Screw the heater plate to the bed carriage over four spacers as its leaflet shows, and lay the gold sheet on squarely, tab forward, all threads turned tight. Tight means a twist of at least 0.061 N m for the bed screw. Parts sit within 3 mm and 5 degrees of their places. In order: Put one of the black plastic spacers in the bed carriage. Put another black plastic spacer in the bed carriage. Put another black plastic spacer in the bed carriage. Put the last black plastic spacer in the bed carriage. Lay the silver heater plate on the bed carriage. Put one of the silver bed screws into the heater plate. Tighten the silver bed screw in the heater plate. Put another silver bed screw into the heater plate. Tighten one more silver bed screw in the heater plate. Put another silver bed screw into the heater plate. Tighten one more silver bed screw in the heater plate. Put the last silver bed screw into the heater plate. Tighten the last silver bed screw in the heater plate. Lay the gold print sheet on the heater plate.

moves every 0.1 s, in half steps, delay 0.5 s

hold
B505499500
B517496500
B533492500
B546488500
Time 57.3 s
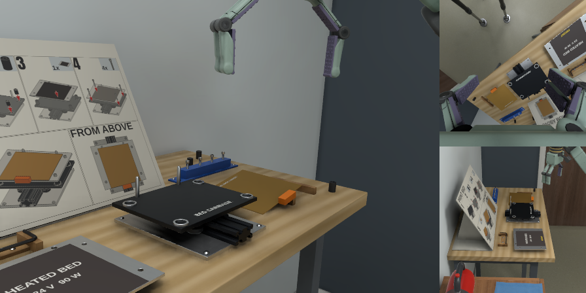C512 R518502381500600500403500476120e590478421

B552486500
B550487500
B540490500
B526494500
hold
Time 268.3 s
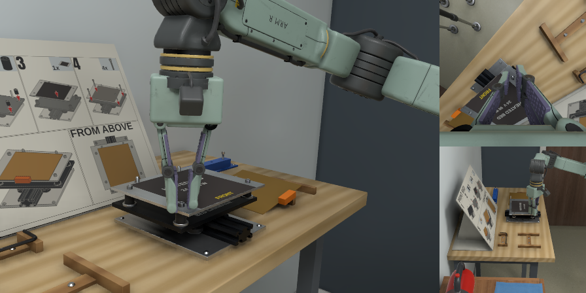C512 R490540383500600500407499462013e561500437

R499498496500568500500
R497500495500612500500
R497500497500622500500
R495500497500622500500
R494500499500624500500
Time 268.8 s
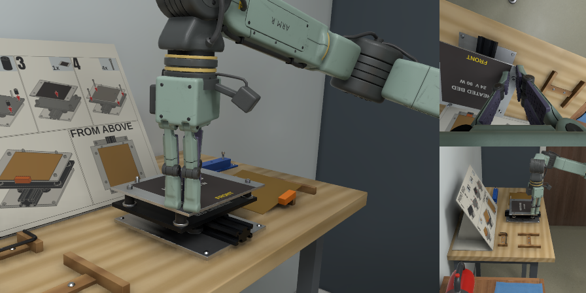C512 R491540384500600499466500406008e561501437

R494500501500622500500
R493500503500622500500
R493500503500622500500
R495500505502624500500
R495500505502624500500
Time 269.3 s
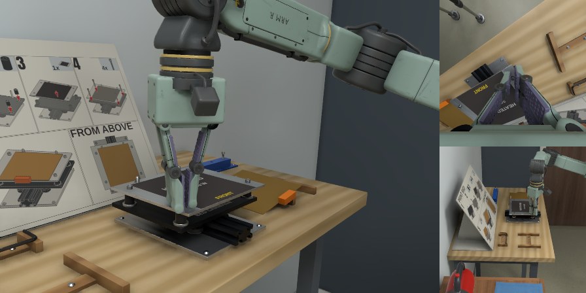C512 R490540383500600500401500486007e562496436

R496500507502620500500
R496500507500600502500
R500500500500500500500
hold
hold
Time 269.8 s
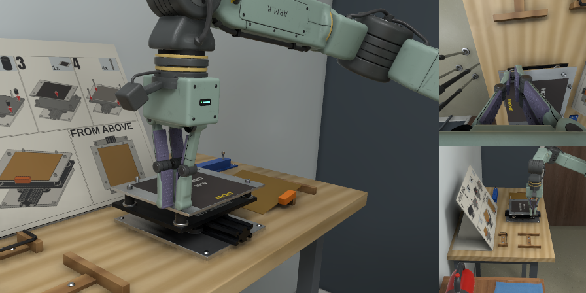C512 R489540384500600500444501583007e563490434

hold
hold
R500500500500502500500
R500500502500510500500
R500500502500520500500
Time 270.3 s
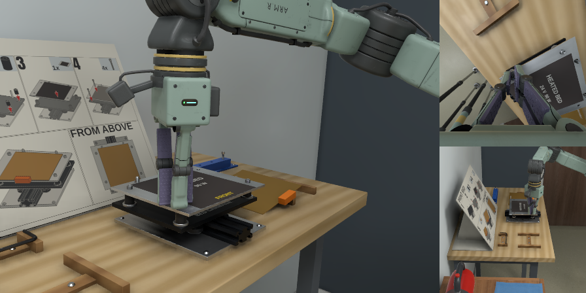C512 R489540384500600500463500593007e563489434

R498502502500528500500
R498502502502528500500
R500502502502520502500
R500502502500514502500
R500502502500510500500
R500502502500510498500
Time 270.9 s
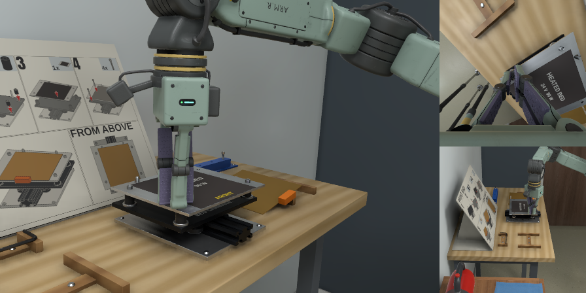C512 R488540384501600500475501597007e563488434

R500502502500510500500
R500502502500510500500
R500502502500508500500
R500502502500508500500e498506502
R500502502500510500500e497510503
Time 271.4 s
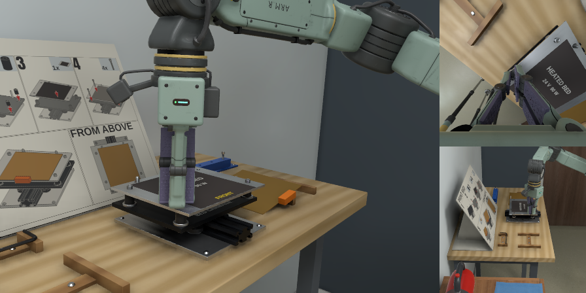C512 R488540384500600500488500599007e564488434

R500502502500510500500e497510503
R500502502502510500500e497512503
R500500502502512500500
R500500502500516500500
R500502502500524500500
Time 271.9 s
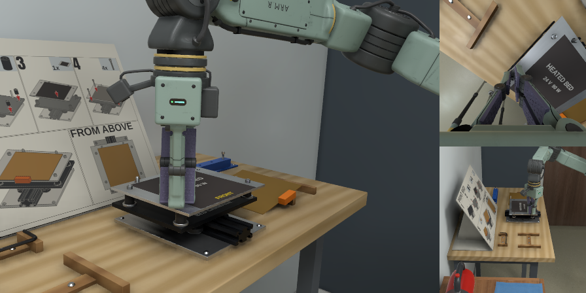C512 R488540384500600499496501600007e564488434

R500502502500530500500
R500500502500534500500
R499500504500534500500
R500500502500534500500
R502500502502536500500
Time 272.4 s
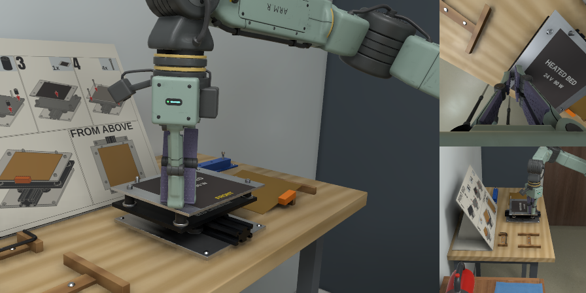C512 R488540384500600500510500599007e563489434

R502500502502536500500
R502500502500534500500e499506504
R502500502500534500500e498520510
R502500502500534500500
R502500502500534500500
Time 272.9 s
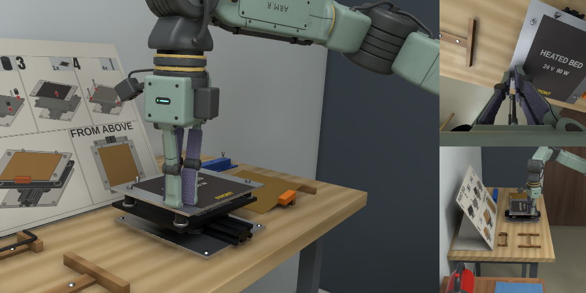C512 R488540385500600500541500591007e564488434

R502502502500534500500
R502502502500534500500
R502502502500526500500
R500500500500498500500
hold
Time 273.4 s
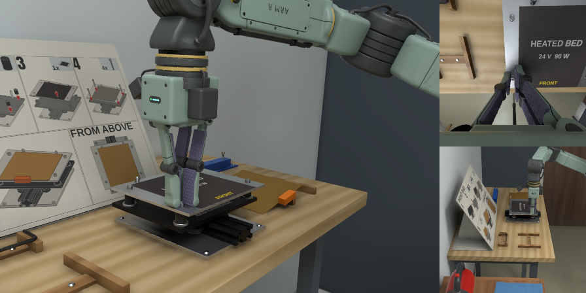C512 R489540385500600500567500574007e564489435

hold
hold
hold
R500500500500500500510
R500500500500500500508
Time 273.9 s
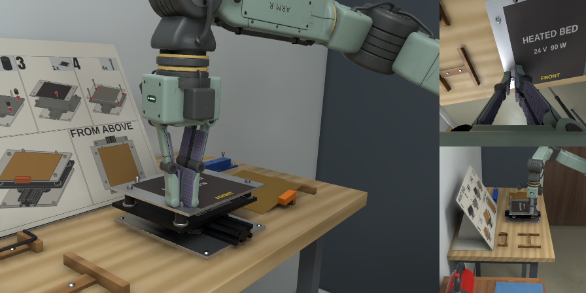C512 R489540386500600500575500566007e564488435

hold
hold
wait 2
R502480511
R504464528
R510470559500498500500
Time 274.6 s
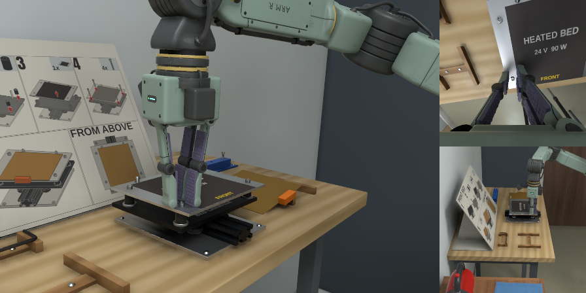C512 R489540386500600500575500566015e564488435

R514488589500496500500
R516498606500494500500
R516498606500494500504
R517498602500494498500
R517498604500494498500
R518500606
